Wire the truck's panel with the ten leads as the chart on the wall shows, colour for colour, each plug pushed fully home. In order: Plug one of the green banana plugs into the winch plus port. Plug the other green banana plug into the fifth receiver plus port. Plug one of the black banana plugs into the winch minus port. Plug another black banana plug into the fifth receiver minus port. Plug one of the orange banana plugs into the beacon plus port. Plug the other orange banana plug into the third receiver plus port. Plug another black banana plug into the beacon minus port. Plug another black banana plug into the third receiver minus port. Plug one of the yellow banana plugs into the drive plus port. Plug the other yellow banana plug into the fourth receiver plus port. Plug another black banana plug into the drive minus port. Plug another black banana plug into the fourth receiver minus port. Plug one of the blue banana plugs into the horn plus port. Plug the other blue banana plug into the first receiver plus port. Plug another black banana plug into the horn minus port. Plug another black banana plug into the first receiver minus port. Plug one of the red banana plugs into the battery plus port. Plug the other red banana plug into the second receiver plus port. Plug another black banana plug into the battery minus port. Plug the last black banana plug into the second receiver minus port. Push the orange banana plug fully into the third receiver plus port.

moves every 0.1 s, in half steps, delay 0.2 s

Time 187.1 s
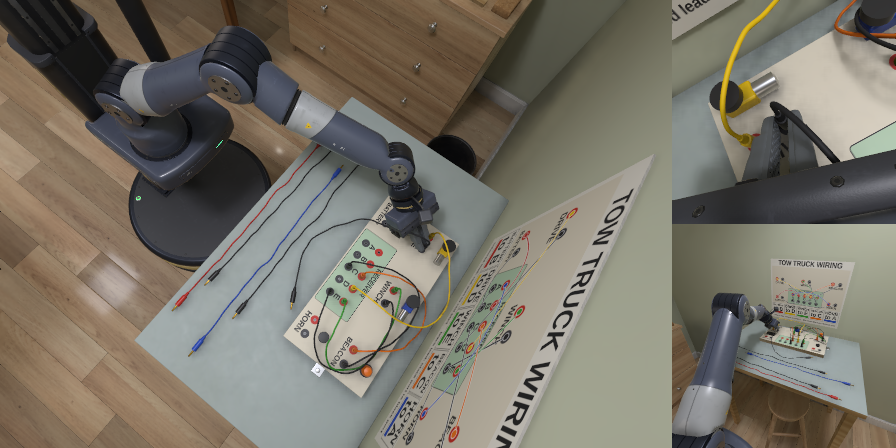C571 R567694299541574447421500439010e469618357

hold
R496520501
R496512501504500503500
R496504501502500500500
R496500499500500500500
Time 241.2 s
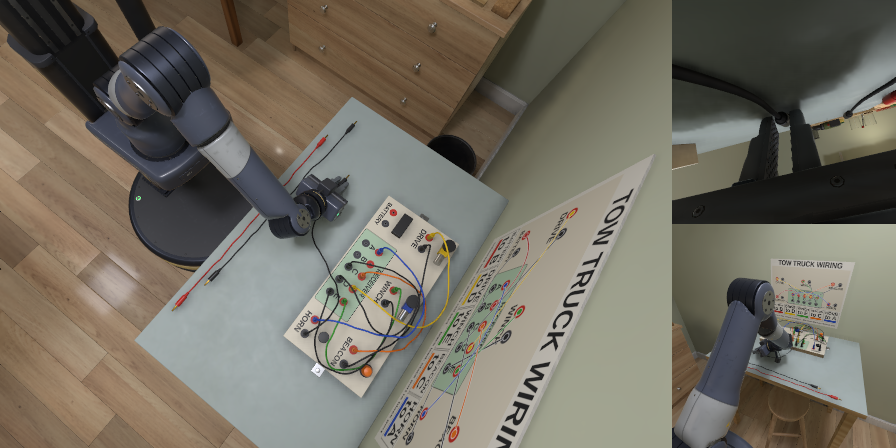C571 R521703344553556564423500563011e448605342

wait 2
R498480500
R500458498
R504436488492494499500
R507422477484488498500
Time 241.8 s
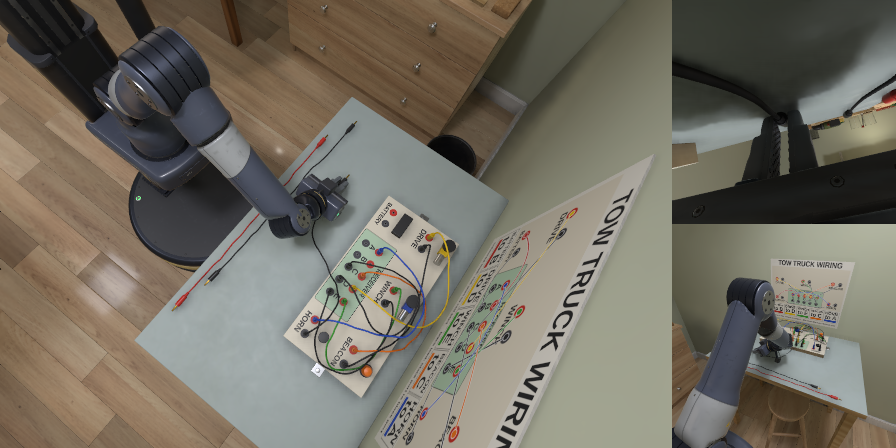C571 R521701344553556564423500564010e447604342

R513408466476482497500
R516402456472478498500
R519398452468478497500
R519402454470478496500
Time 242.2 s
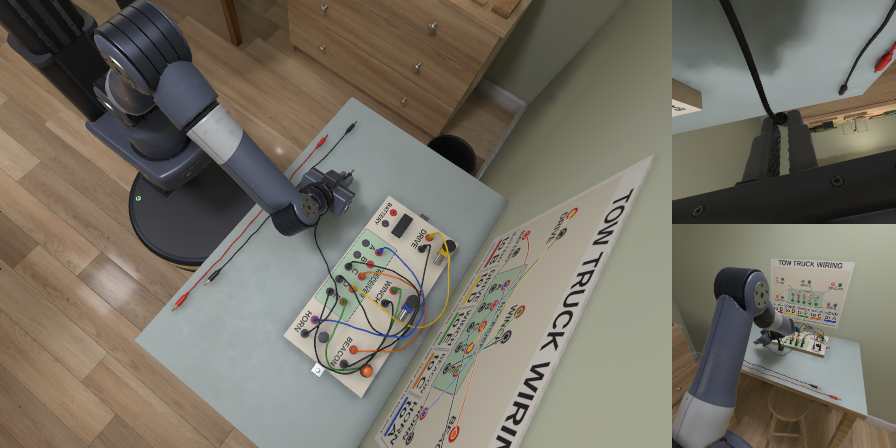C571 R523685339549562561418508557010e442598346

R519400454470478496500
R519402452468478495500
R520406448463476491500
R522412443456474484500
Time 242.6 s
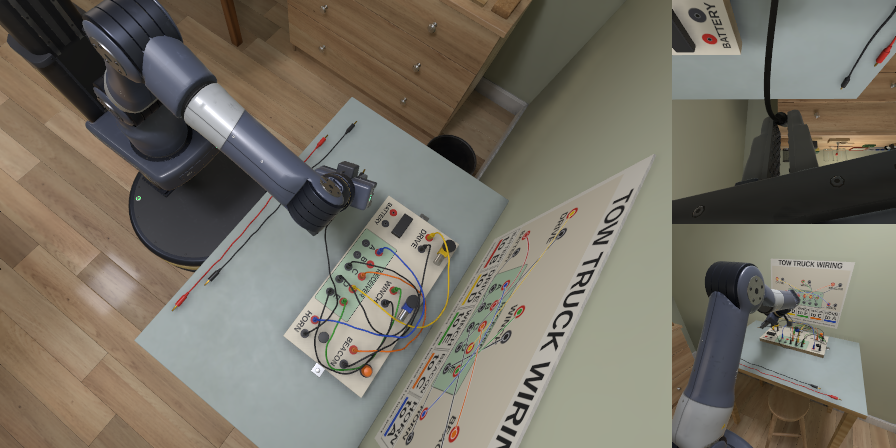C571 R527663329540575553410521539010e440596349

R525422437449474478500
R528428431443474478500
R531440428439476477500
R533448424437476475500
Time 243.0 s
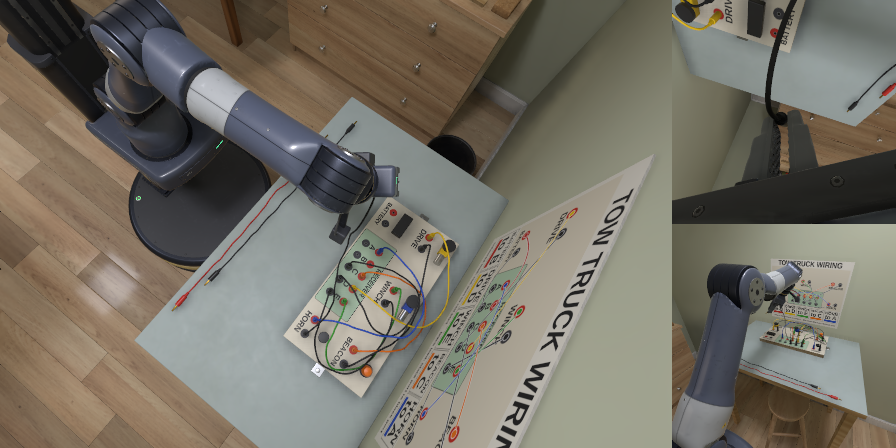C571 R532644316540585534409539511010e442597349

R532456422435478476500
R532462422434480478500
R533464424432482478500
R532464420432484478500
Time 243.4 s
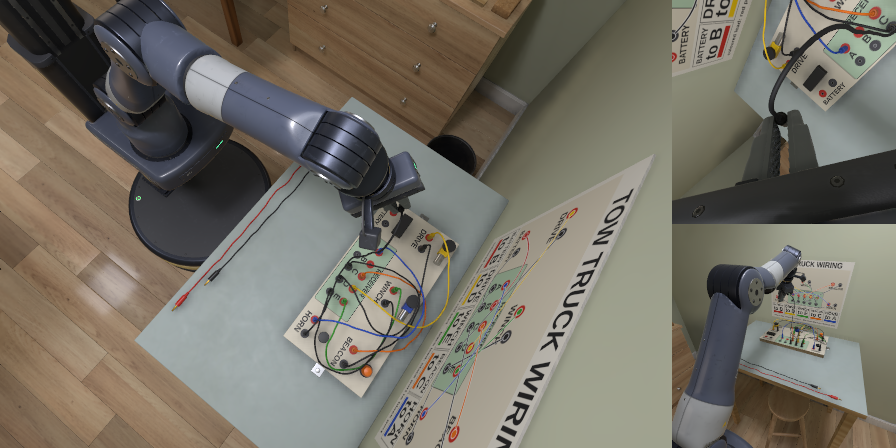C571 R539633299552586501418550473010e443597349

R530466421436486483500
R527472427439488489500
R518488446444488494500
R503510468448488498500
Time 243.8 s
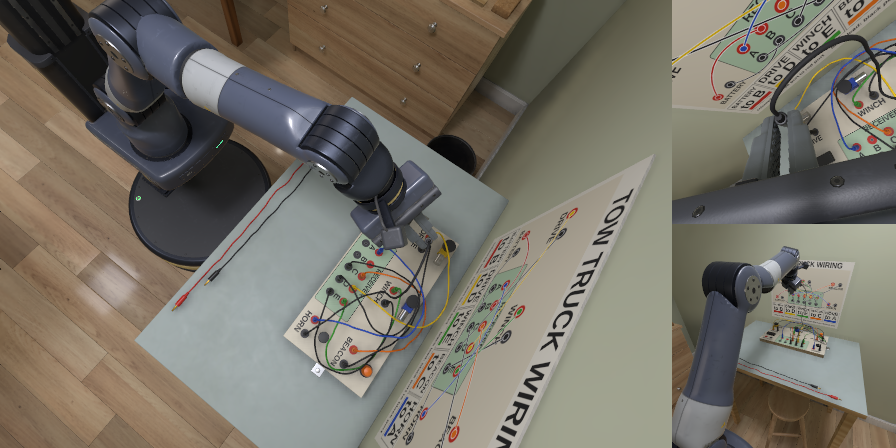C571 R547625282565570470430539440010e442596350

R476542511462492500500
R456568552478496501500
R447578573493496509500
R447582575501496518500
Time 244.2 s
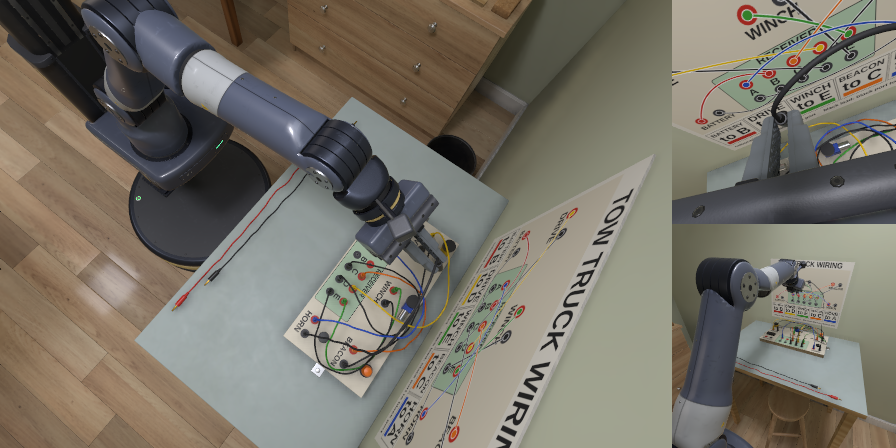C571 R547628276569555452436514424010e438593354

R447580571507496521500
R447582573509496522500
R450582569507496521500
R452584566507498523500
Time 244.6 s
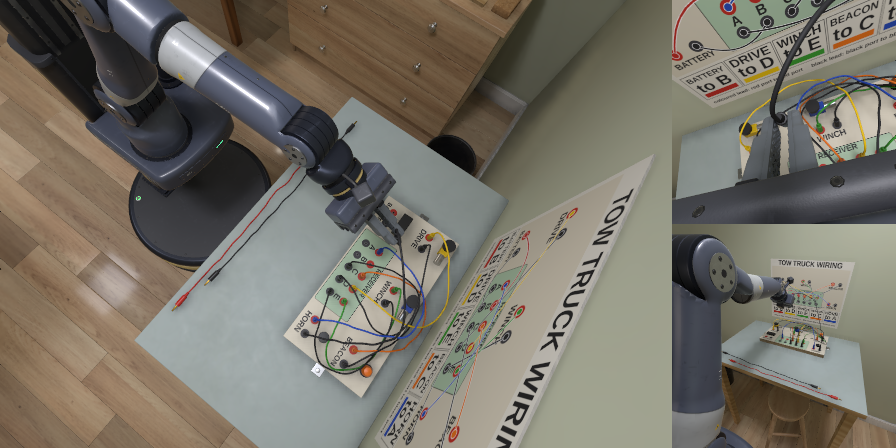C571 R536645292565560453438507422010e430586363

R464594553509498522500
R477604535513498522500
R490612517515498522500
R502602500513498520500
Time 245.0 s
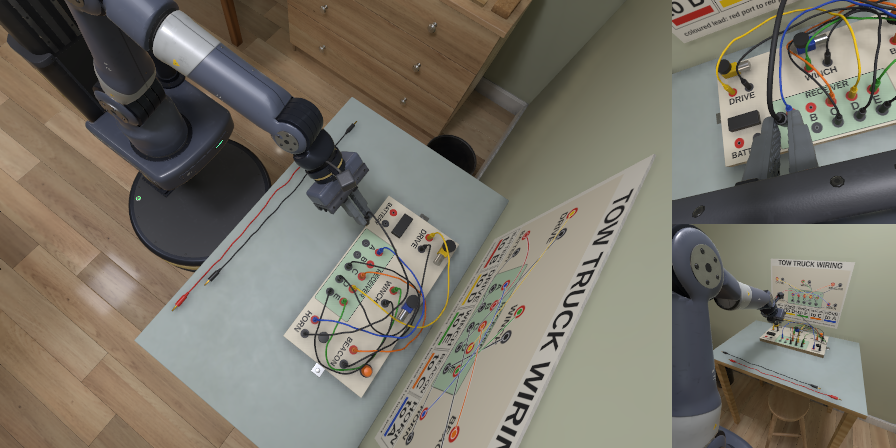C571 R527664306555572458439501421010e428585367

R516582486508500511500
R525558479
R527530478502500500500
R525510481
